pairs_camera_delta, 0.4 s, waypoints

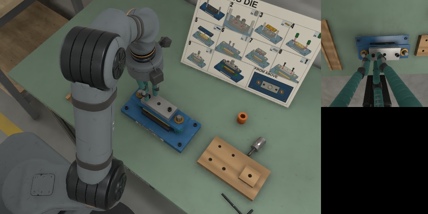R -35 -45 971, 4 47 88, 100 -6 -2, 21. Camera 970, -4 -48 -88

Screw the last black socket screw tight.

position x=+16 y=+3 z=-20 rotation rx=-1.1 ry=-11.7 rz=-21.6
